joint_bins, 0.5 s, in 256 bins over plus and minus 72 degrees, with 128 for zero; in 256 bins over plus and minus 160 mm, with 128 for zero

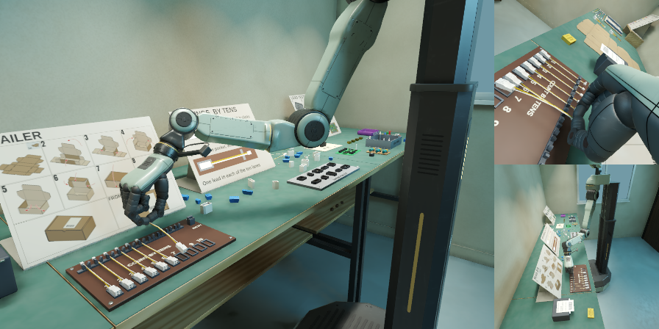R joints -49 18 83 28 -68 -41, 397 527 827, -2 10 -99, 5 99 10, 0, tips 22 50 128, 25 64 131, 8 53 83, -13 49 74. Torso joints 674. Base. Camera -208 944 1157, 57 -78 -26, -81 -59 -2

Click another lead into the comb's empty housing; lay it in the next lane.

126 127 124 125 134 128 1 128 128 128 128 128 128 128 128 128 128 128 128 128 128 128 128
